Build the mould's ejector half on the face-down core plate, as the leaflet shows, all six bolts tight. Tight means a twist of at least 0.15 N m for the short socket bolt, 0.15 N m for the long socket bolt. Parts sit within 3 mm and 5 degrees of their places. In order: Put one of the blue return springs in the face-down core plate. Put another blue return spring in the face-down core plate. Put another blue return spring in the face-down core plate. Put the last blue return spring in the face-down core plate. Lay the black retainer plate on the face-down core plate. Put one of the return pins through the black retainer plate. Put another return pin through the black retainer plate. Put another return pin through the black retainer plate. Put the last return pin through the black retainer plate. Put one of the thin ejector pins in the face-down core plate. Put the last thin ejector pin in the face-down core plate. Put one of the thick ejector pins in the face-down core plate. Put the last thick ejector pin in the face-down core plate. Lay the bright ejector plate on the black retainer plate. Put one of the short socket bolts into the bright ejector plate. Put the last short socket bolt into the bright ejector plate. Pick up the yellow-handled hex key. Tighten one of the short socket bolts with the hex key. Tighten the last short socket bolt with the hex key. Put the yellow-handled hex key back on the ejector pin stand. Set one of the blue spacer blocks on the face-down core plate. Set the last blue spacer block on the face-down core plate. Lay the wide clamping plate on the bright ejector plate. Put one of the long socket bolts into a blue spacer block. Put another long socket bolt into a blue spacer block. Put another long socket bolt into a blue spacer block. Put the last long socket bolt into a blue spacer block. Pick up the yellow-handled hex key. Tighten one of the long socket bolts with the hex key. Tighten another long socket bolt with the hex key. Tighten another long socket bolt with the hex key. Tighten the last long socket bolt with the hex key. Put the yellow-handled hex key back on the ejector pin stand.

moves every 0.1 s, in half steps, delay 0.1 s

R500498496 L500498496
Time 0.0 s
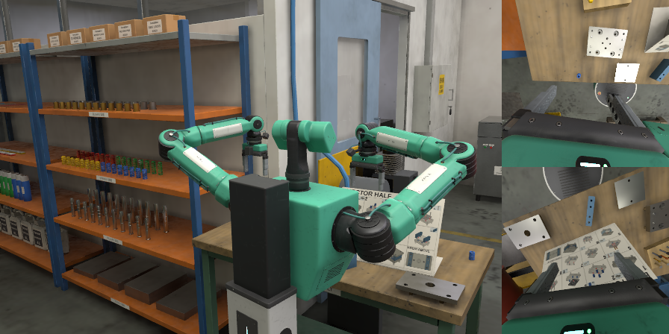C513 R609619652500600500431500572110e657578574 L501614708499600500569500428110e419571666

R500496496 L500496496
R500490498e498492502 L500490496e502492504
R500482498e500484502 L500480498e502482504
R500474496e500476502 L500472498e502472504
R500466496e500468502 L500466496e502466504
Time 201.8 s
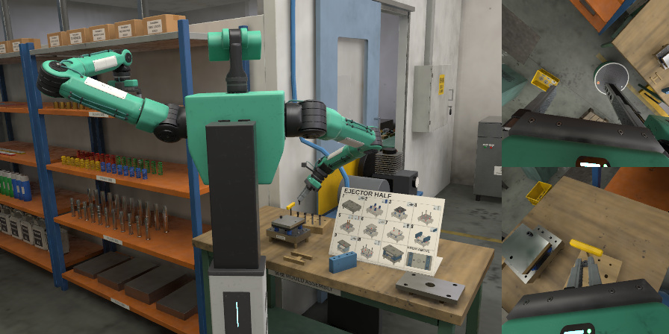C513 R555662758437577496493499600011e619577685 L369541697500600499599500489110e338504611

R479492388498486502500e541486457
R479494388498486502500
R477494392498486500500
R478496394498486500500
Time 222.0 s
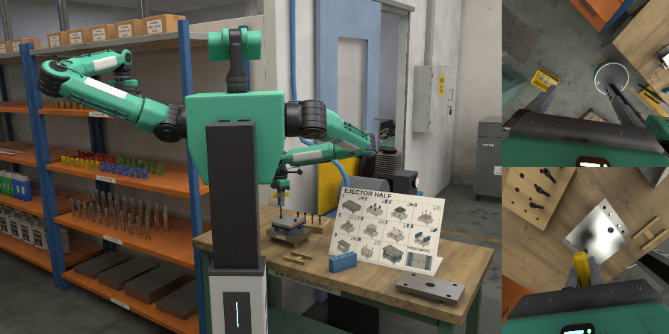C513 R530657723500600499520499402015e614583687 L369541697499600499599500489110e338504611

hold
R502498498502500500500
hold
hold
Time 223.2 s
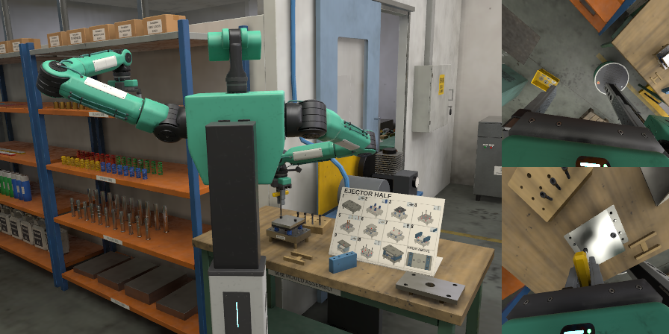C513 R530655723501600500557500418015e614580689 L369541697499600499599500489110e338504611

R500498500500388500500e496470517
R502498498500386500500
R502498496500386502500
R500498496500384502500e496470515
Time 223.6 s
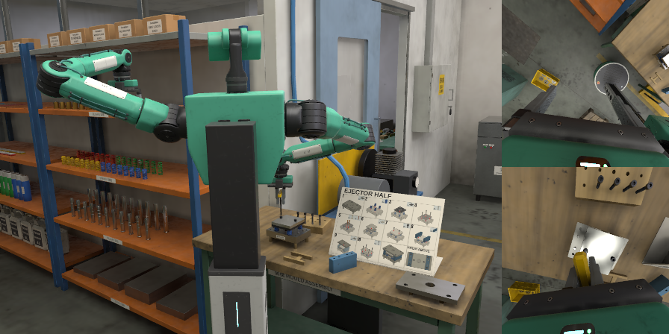C513 R530655723501600500599499489015e613574692 L369541697499600499599500489110e338504611

R500498498500386500500
R500498498500388500500
R502498498500386500500e493472513
R502498496500384502500
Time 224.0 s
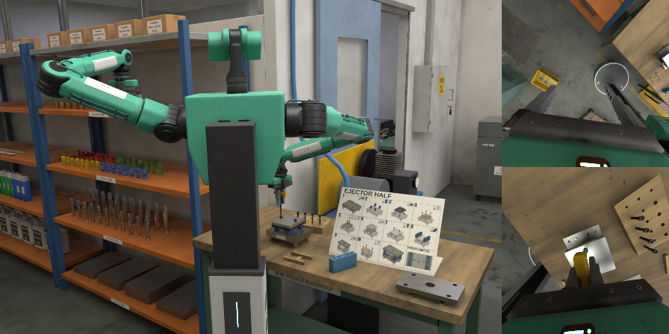C513 R530655723500600500573500569015e612568695 L369541697499600499599500489110e338504611

R502498496500384502500
R502498496500386500500e491472513
R502498498500386500500
R502498498500386500500
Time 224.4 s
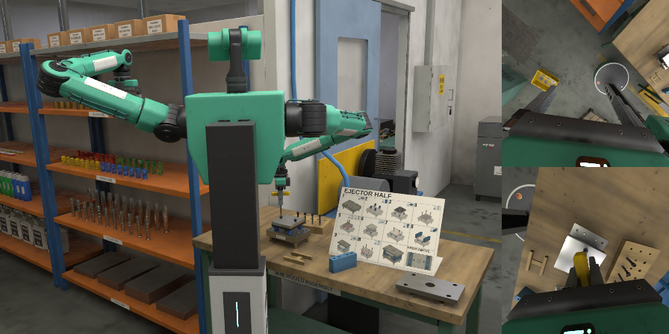C513 R530655723500600500494500600015e611562698 L369541697499600499599500489110e338504611

R504500496500386500500e487472514
R504498498500386502500
R502498498500384500500
R502498496500386500500
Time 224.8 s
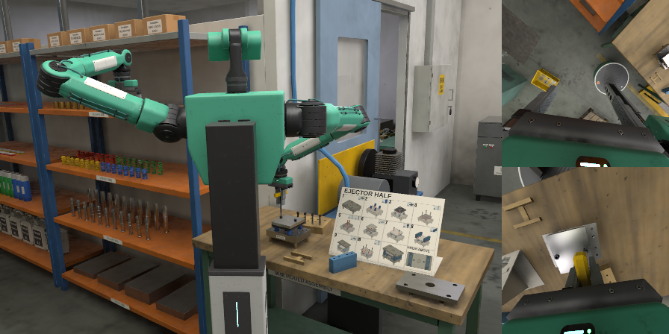C513 R530655723500600500414500551015e608555701 L369541697500600499599500489110e338504611

R504498498500386500500e487472512
R504498498500384500500
R502498498500384500500
R502498498500394500500
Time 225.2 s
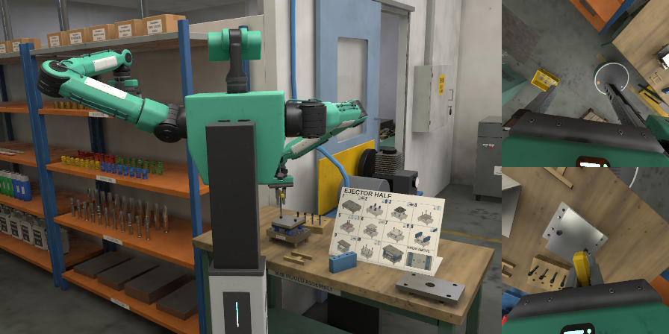C513 R530655723500600500402500478015e606551702 L369541697499600499599500489110e338504611

R504498500500434500500e489484507
R504498498500478500500
hold
hold
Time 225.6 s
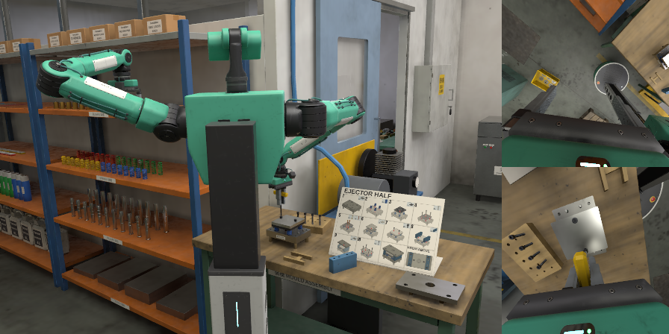C513 R530655723501600499426500433015e604547704 L369541697499600499599500489110e338504611

R502502498
R500506500500498500500
R500508500
R502508498502502502500
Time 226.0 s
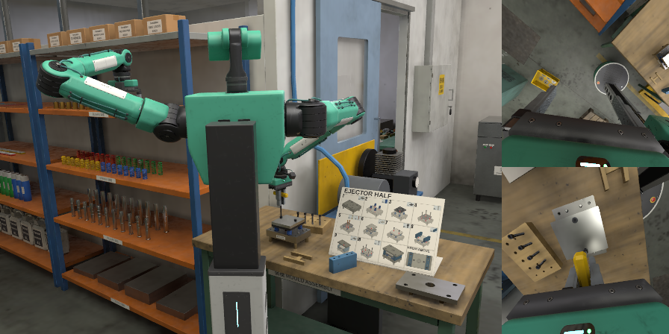C513 R530656723501600499426500432015e604548704 L369541697499600499599500489110e338504611

R502504496502516502500
R502500496500536500500
R502498498500568500500
R502498498500598500500
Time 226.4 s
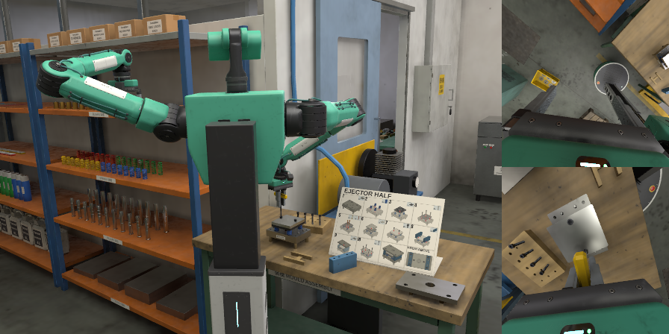C513 R530657723501600500414501448015e605550704 L369541697499600499599500489110e338504611

R502498498500612500500e513522490
R500498498500614502500
R500498498500616502500
R500498498500614500500e509524491
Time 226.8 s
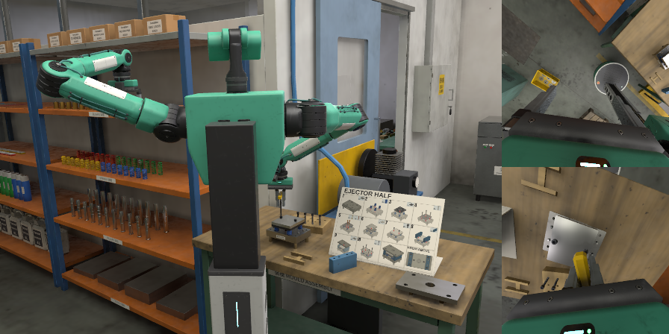C513 R530657723500600500404500529015e607555701 L369541697500600499599500489110e338504611

R500498498500616500500
R500498498500616500500
R502498498500616502500e507526489
R502498498500614502500
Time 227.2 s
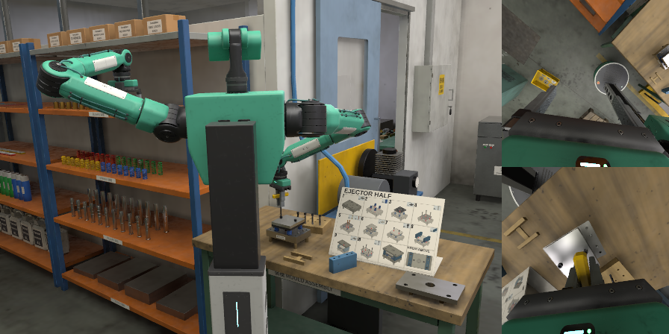C513 R530657723501600499461501592015e609561699 L369541697500600499599500489110e338504611

R502498500500614502500
R502498500500614500500
R502498500500614500500e503526490
R502498498502614500500
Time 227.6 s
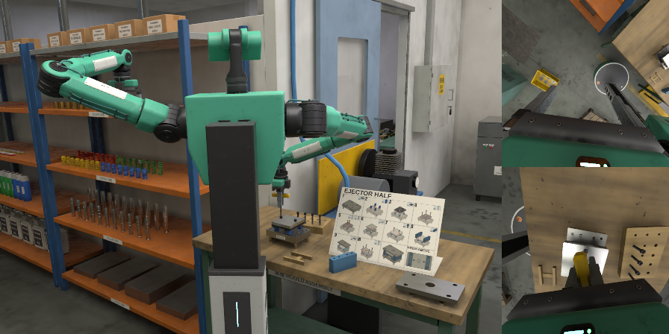C513 R530657723500600499545501589015e612567696 L369541697499600499599500489110e338504611

R502498498502614500500
R502498498500616500500e505528487
R502498500500616502500
R502498498500614502500
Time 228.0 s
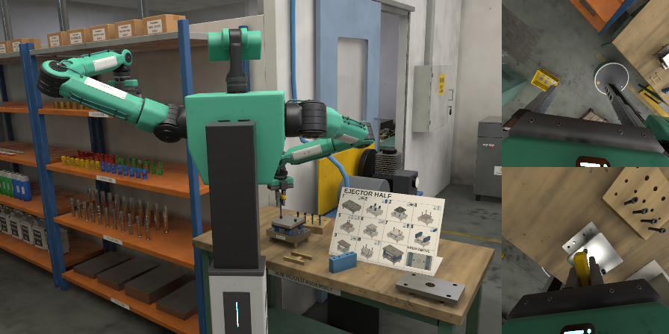C513 R530657723500600500597500523015e613573693 L369541697500600499599500489110e338504611

R502498498500614500500e503526488
R502498498500614500500
R502498498500616500500
R502498498500616502500e500528484
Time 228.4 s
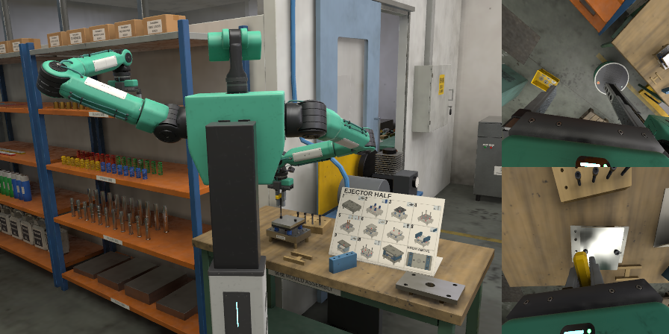C513 R530657723501600500581500441015e614579690 L369541697499600499599500489110e338504611

R502500498500614502500
R502500498500606500500
R502498498500566500500
R502498498500524502500
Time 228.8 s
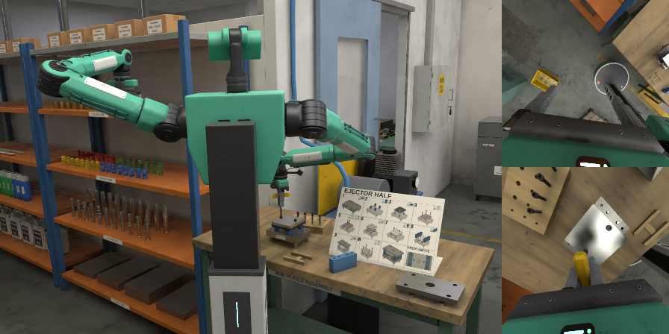C513 R530657723501600500511500401015e614586686 L369541697499600499599500489110e338504611

hold
hold
R502496498502486500500
R502492498502474500500
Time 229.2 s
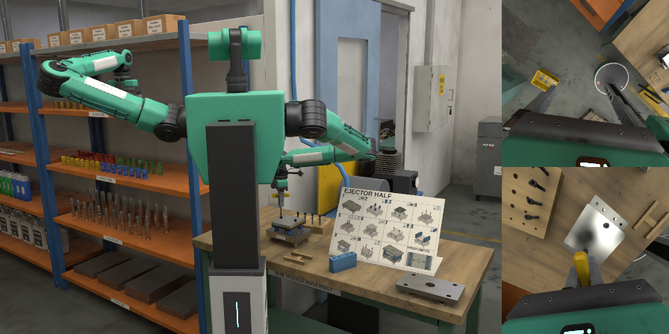C513 R530657723500600500511500401015e614587685 L369541697499600499599500489110e338504611

R502490498500478500500
R502490498500478500500e499486510
R502492498500446500500e500476514
R502494498500408500500e498470516
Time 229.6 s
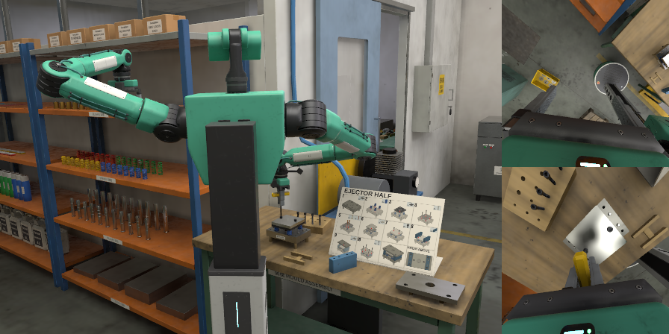C513 R530656723500600501532501405015e614584686 L369541697500600499599500489110e338504611

R500498498500390500500
R500498498500386500500
R502498498500386500500
R500498498500386500500e498470516
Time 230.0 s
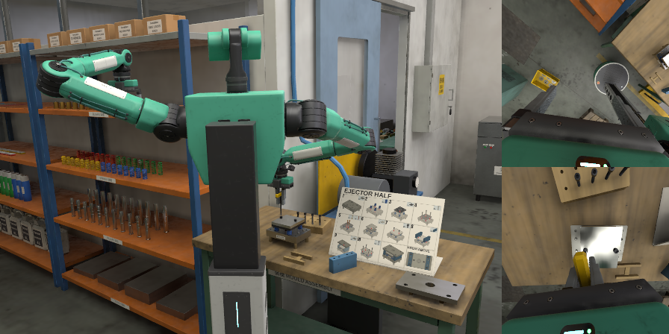C513 R530655723500600500591500459015e614578690 L369541697499600499599500489110e338504611

R500498498500386500500
R500498498500388502500e494468517
R502498498500386502500
R502498496502386500500
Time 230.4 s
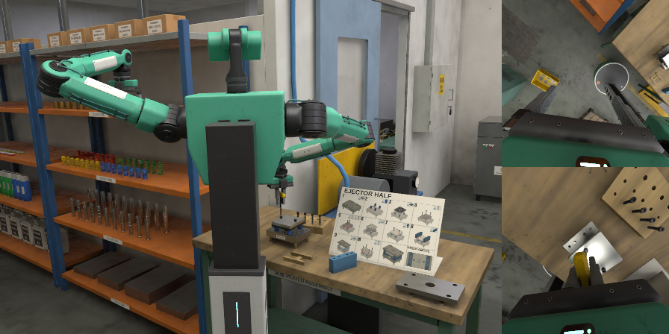C513 R530655723500600500590500543015e613572693 L369541697499600499599500489110e338504611

R502498496500386500500
R502498498500386500500e492470515
R502498498500388500500
R502498496500386500500
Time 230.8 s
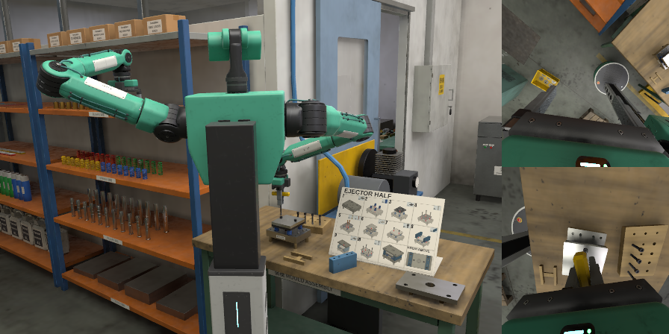C513 R530655723500600500527500596015e612566696 L369541697499600499599500489110e338504611

R502498496500384500500e489474513
R502498496500384500500
R502498498500386502500
R504498498500386500500e489476511
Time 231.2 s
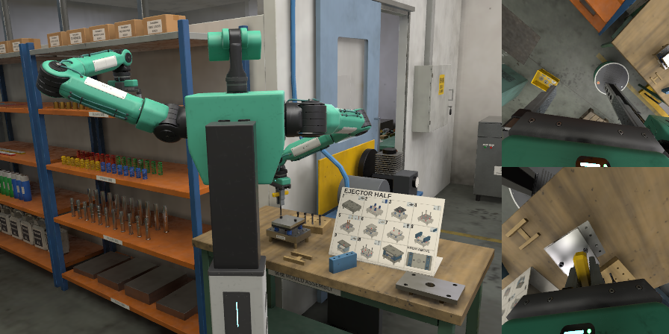C513 R530655723500600500443501582015e610560699 L369541697499600499599500489110e338504611

R504498498500386500500
R502498498500386500500e485472514
R502498498500386500500
R504498498500386500500
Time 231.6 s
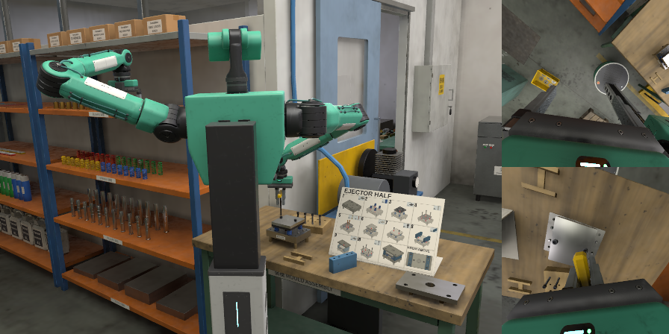C513 R530655723500600500400500500015e607553702 L369541697499600499599500489110e338504611

R504498498500384500500e489474509
R502498498500394500500
R502498498500434500500
hold
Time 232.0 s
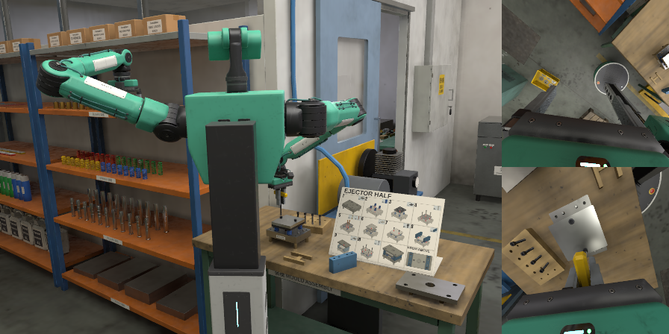C513 R530655723501600500423500436015e605550703 L369541697499600499599500489110e338504611

R504498498
R504500498500500500500
hold
hold
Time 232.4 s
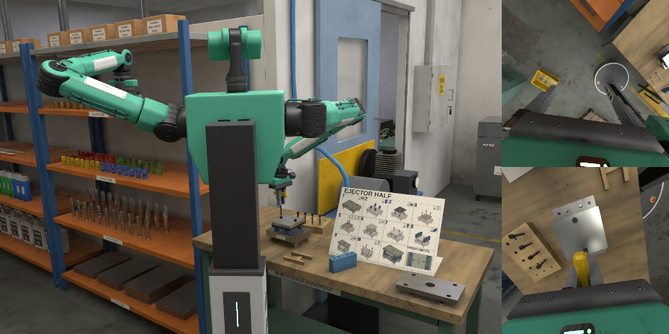C513 R530655723501600500426500433015e605549703 L369541697499600499599500489110e338504611

R502500498
R502504498
R502508498
R502508498502502500500
R502504498502514500500
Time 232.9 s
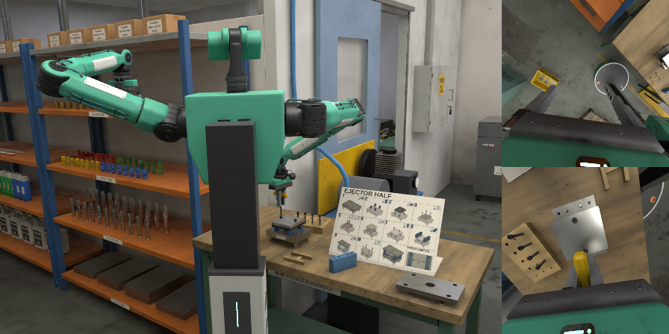C513 R530657723501600500426500433015e605550703 L369541697500600499599500489110e338504611

R502500498500534500500
R502498498500568500500
R502498498500598500500e509518493
R500498498500612500500
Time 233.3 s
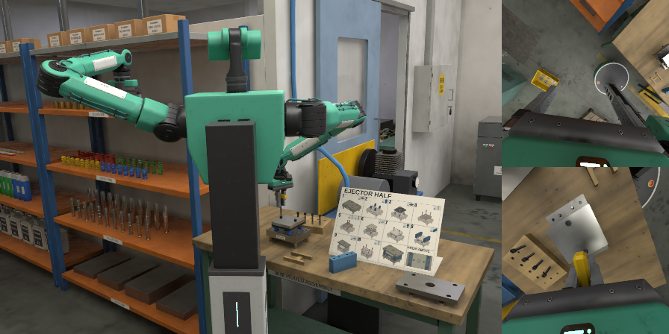C513 R530657723501600500410501457015e606552703 L369541697500600499599500489110e338504611

R500498498500614500500
R500498498502616500500
R500498498502614502500e511524489
R502498498500614502500
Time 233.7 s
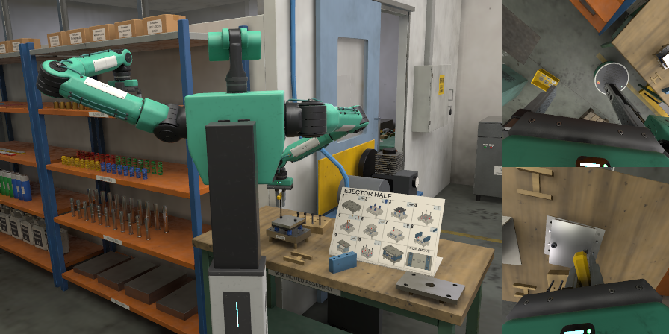C513 R530657723501600500408501540015e608558700 L369541697500600499599500489110e338504611

R502498498500614502500
R500498498500614500500e505524491
R500498500500614500500
R502498500500614500500
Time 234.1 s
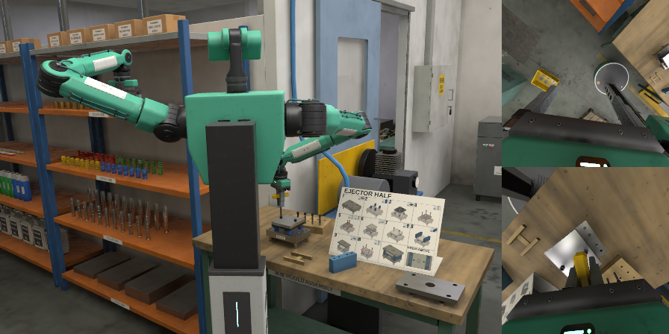C513 R530657723500600500471500596015e610563698 L369541697499600499599500489110e338504611

R502498500502614502500
R502498498502614500500e507526487
R502498498500614500500
R502498500500614502500
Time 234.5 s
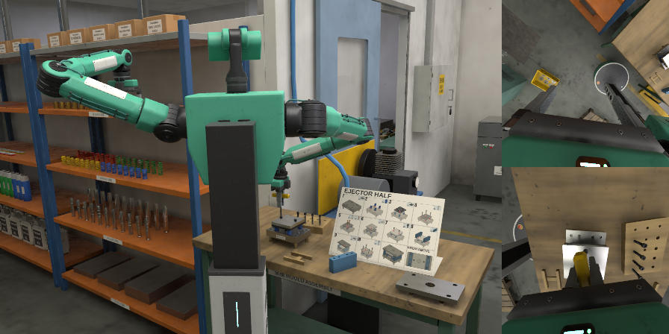C513 R530657723500600500554500584015e612570695 L369541697500600499599500489110e338504611

R502498498500616502500e505524487
R502498498500614500500
R502498498500616500500
R504498498500616502500
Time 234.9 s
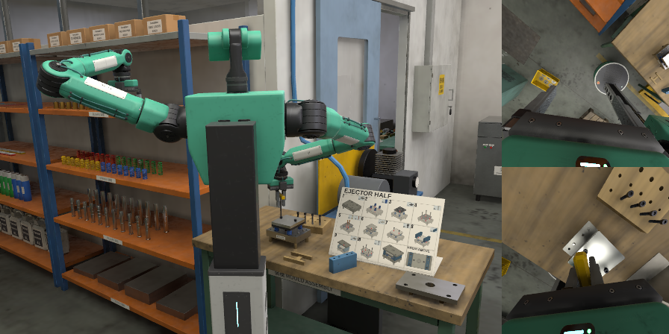C513 R530658723500600500599500513015e613575692 L369541697499600499599500489110e338504611

R504498498500616502500e502526486
R502498498500616500500
R502498498500616500500
R502498498500616500500
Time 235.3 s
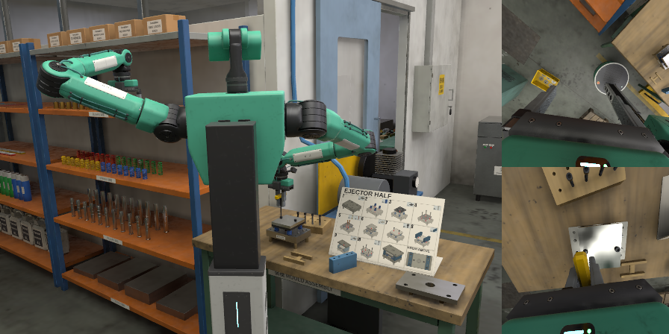C513 R530658723500600500574500433015e614582688 L369541697499600499599500489110e338504611

R504498498500606502500
R502498498500568502500e499514492
hold
R502500498
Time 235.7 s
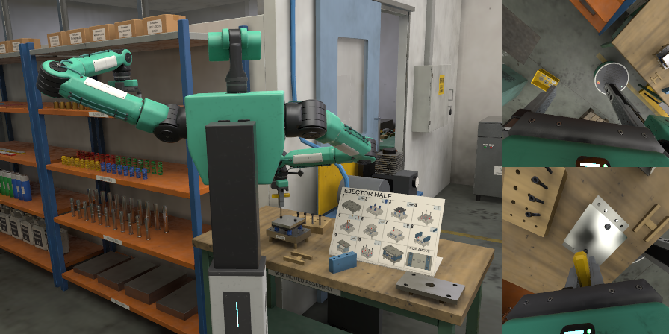C513 R530658723500600500511500401015e614588685 L369541697500600499599500489110e338504611

hold
R502498498500498500500
R502496498500486500500
R502492498500476500500
